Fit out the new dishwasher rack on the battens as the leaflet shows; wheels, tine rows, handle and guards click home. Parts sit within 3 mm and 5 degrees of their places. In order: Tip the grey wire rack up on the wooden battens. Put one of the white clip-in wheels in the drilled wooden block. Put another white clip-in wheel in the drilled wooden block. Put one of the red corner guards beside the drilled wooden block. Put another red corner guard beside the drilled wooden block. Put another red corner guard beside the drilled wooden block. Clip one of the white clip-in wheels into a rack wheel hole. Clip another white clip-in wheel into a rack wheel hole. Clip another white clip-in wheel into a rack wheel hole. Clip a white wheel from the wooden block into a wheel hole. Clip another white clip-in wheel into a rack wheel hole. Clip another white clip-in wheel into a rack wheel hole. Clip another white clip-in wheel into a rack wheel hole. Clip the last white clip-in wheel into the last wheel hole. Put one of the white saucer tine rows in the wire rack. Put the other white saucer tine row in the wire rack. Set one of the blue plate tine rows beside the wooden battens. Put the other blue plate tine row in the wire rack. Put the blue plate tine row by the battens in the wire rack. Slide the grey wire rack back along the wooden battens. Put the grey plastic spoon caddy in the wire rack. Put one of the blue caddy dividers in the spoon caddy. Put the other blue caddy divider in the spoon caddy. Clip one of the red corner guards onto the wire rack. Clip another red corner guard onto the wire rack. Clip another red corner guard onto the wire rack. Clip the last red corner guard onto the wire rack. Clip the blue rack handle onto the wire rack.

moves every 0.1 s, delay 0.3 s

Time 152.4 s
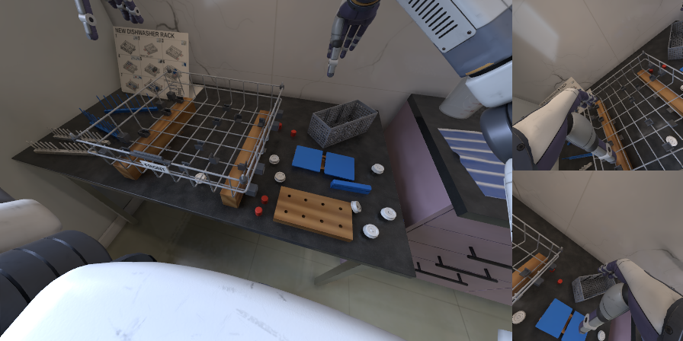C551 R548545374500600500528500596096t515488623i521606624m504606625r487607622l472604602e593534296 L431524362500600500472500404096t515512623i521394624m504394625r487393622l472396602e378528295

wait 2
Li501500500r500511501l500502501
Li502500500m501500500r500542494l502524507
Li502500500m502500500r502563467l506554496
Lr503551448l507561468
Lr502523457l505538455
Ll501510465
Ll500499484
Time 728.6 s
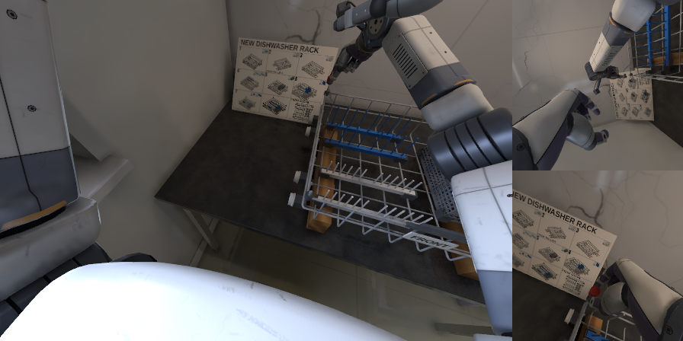C551 R564570406471595510531500595007t516531625i516562625m506545562r490543556l478542551e588549300 L534515329446551567425506434020t515478624i515429626m507456574r490460566l479461560e461481298

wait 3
R500501500
R500502501
R501504501
R501505500
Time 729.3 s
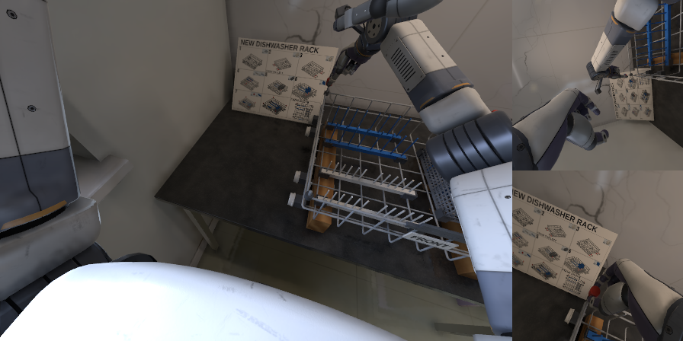C551 R564571406471595510531500595007t516531625i516562625m506545562r490543556l478542551e588550300 L534515329446551567425506434020t515478624i515429626m507456574r490460566l479461560e461481298

R502505500
R501506500
R500506500
R500506500
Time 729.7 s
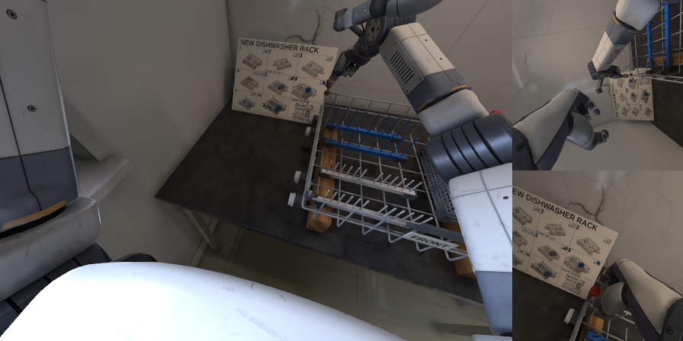C551 R564573406471595510531500595007t516531625i516562625m506545562r490543556l478542551e588551300 L534515329446552567425506434020t515478624i515429626m507456574r490460566l479461560e461481298

R500506500
R500507500
R501506500
R501504500
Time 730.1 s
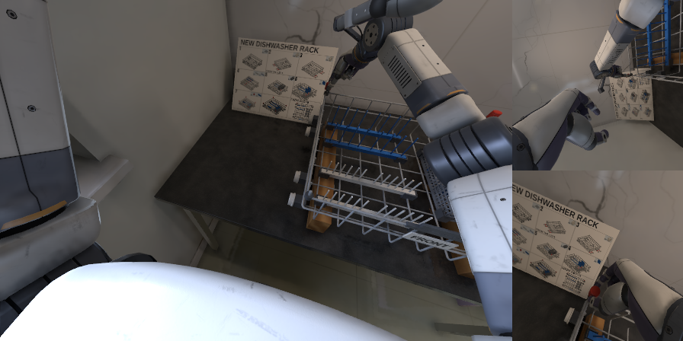C551 R565576406471595510531500595007t516531625i516562625m506545562r490543556l478542551e588553300 L534515329446551567425506434020t515478624i515429626m507456574r490460566l479461560e461481298

R500502500
hold
hold
R500501500t500506498i500494498
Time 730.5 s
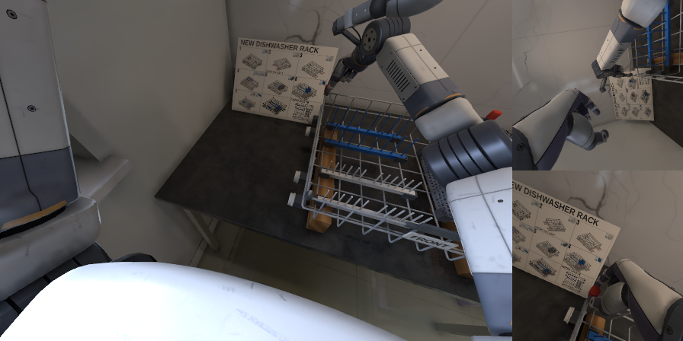C551 R565578406471595510531499595007t516531625i516562625m506545562r490543556l478542551e589554300 L534515329446551567425506434020t515478624i515429626m507456574r490460566l479461560e461481298

R499500500t499500500i500500501
Rt500498500i500502500
Rt500496500i500504500
Rt500491500i500508499m500500502r500499502l500499501
R500500500t500493500m500499507r500497503l501498505
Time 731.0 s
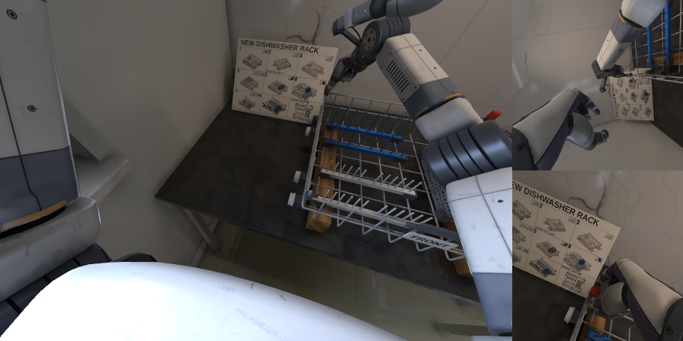C551 R564577406471595510531500595009t516530625i515564626m506545562r490543556l478542551e589554300 L534515329446551567425506434020t515478624i515429626m507456574r490460566l479461560e461481298

Ri500504500m500499508r500499505l500499504
Rt500499500m500499508r500499503l501498504
Ri500499500m500500505r500501504l501499504
R500499500m500500502r500499505l501499504
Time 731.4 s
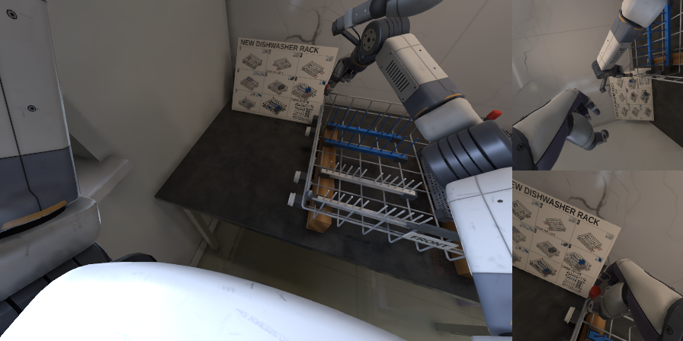C551 R564578406471595510531500595019t516523625i515571625m506544565r490542557l478540552e589554300 L534515329446551567425506434020t515478624i515429626m507456574r490460566l479461560e461481298

R500496500m500500502r500499505e501493501
R500492500
R500488498
R499487496
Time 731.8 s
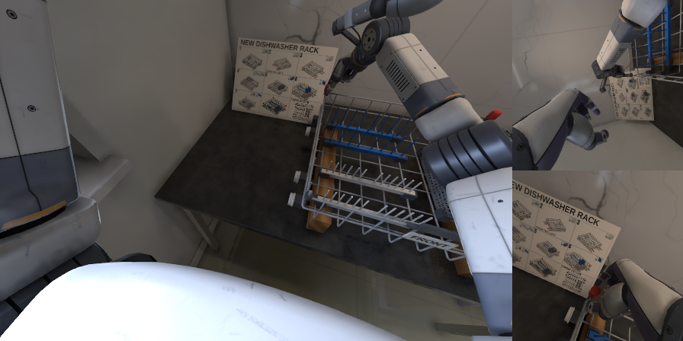C551 R564577406471595510531500595020t516522625i515571625m506544573r490541563l479539558e589554300 L534515329446551567425506434020t515478624i515429626m507456574r490460566l479461560e461481298

R498492493
R497498489
R497501489
R498501492
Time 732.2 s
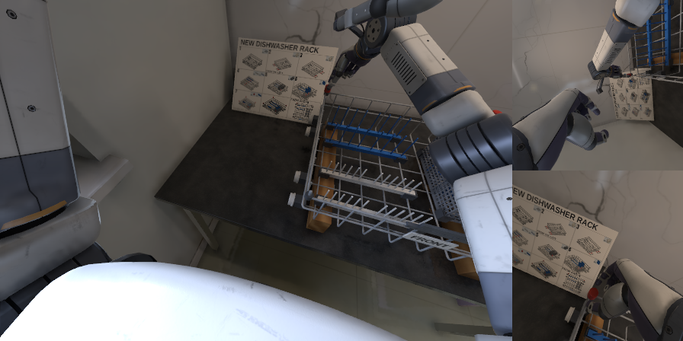C551 R564572405471595510531499595020t516522625i515571625m506543574r490540566l479539559e590551299 L534515329446551567425506434020t515478624i515429626m507456574r490460566l479461560e461481298

R498502496
R499504499
R499505499t499501500
R499508498
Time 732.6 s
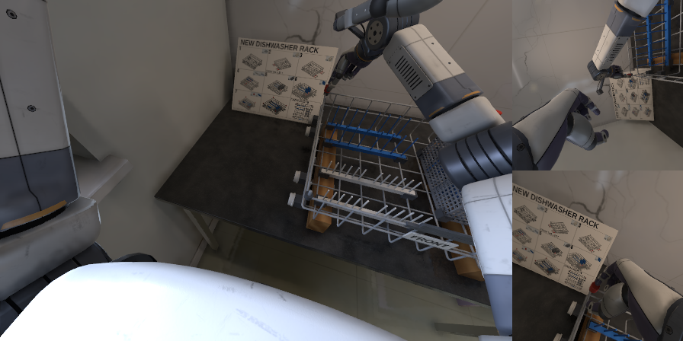C551 R563572401471595510531499595020t516522625i515571625m506543574r490540566l479539559e594553297 L534515329446551567425506434020t515478624i515429626m507456574r490460566l479461560e461481298

R499511497i499500500
R499514497
R499517497
R499520497i499496500
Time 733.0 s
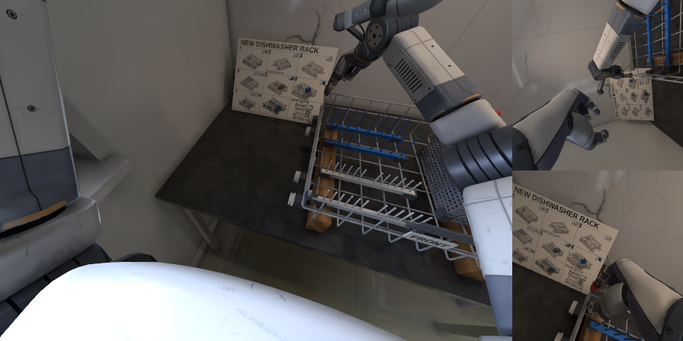C551 R563573400471595511531498595019t515523625i515571625m506543574r490540566l479539559e595554297 L534515329446551567425506434020t515478624i515429626m507456574r490460566l479461560e461481299

R499522497
R500523497i500492500
R500524499i500490500
Ri500488500
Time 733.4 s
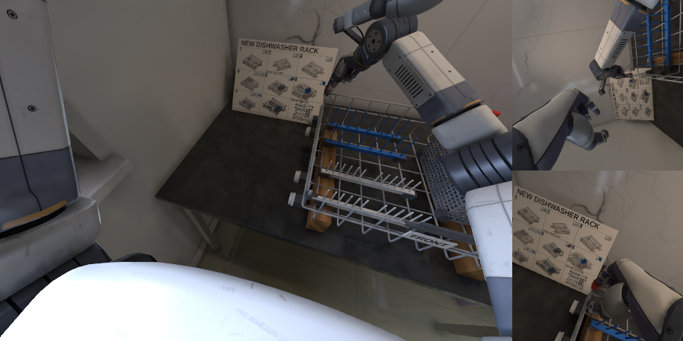C551 R562573400472595514531495595022t515523625i515577625m506543574r490540566l479539559e597556297 L534515329446551567425506434020t515478624i515429626m507456574r490460566l479461560e462481299

Ri500486499
Ri500485498
R500523500i500484498
R501520501i501483498
R501515502i501482497
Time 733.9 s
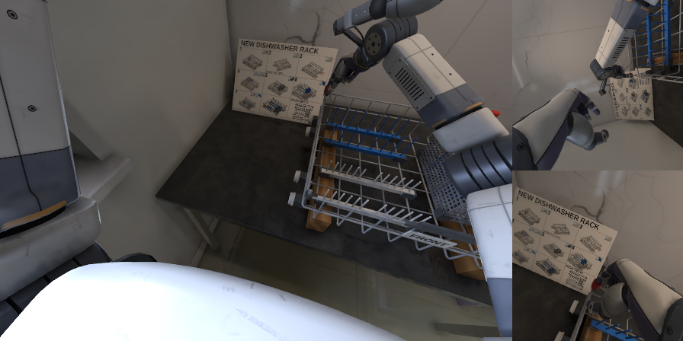C551 R562573399472595515531494595022t515523625i515578626m506543574r490540566l479539559e598556296 L534515329446551567425506434020t515478624i515429626m507456574r490460566l479461560e462481300

R501507504i501482497
R501500504i501482497
R501495504i501486497
R501491503i500501500
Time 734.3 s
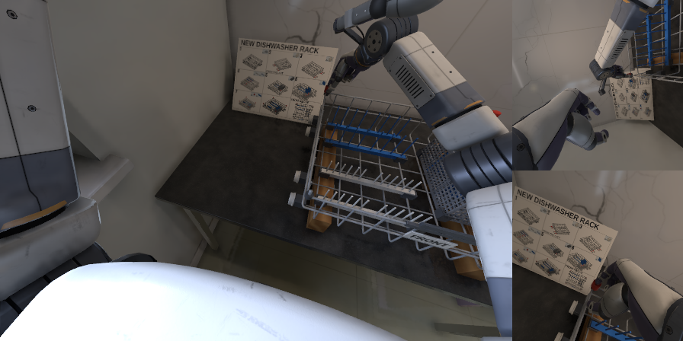C551 R562573400472595514531495595021t515523625i515574626m506543574r490540566l479539559e598556296 L534515329446551567425506434020t515478624i515429626m507456574r490460566l479461560e462481299

R500493501i499510502
Ri499512502
hold
hold
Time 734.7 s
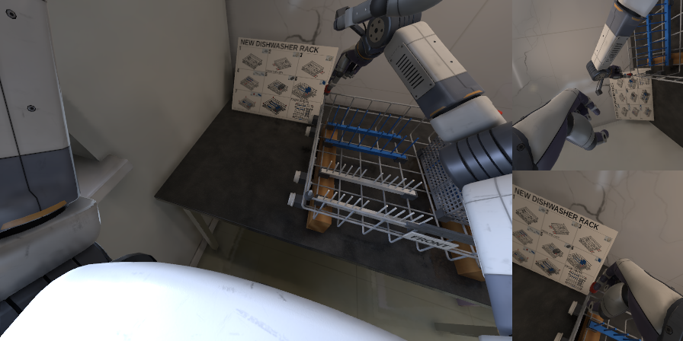C551 R563571401471595510531499595014t515523625i516560624m506543574r490540566l479539559e594553297 L534515329446551567425506434020t515478624i515429626m507456574r490460566l479461560e461481298

hold
hold
R501501503
R503502507
R505504511
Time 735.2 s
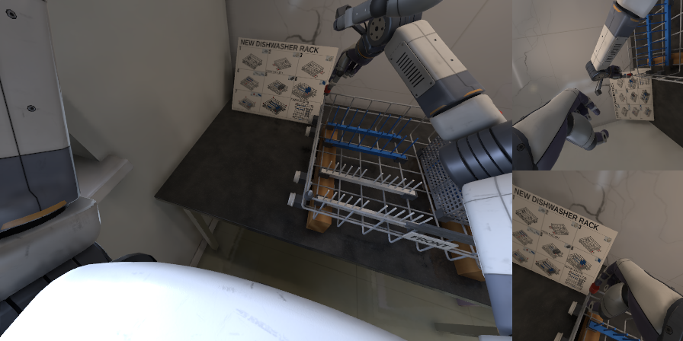C551 R563571401471595510531500595019t515523625i515570625m506543574r490540566l479539559e594552298 L534515329446551567425506434020t515478624i515429626m507456574r490460566l479461560e461481298

R505505512
R504506510
R503508507
R502510503
